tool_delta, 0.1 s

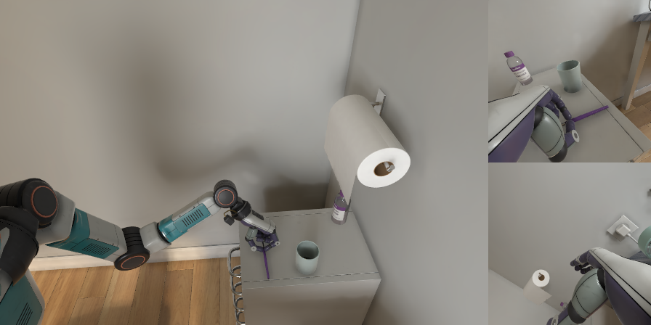R 93 465 118, 2 -6 100, 100 4 -2, 93, tips 15 -10 122, 21 103 119, 4 105 123, -13 105 119, -28 102 98. L 24 821 565, 2 91 -41, -100 0 -4, 0, tips 18 -38 104, 20 -54 103, 7 -33 76, -8 -30 69, -17 -31 62. Camera 1461, -3 63 77, 100 5 0

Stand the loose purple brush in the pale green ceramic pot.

R500500500 L503500494499501501500t500498498i500502499m500499501r500500499l500500501
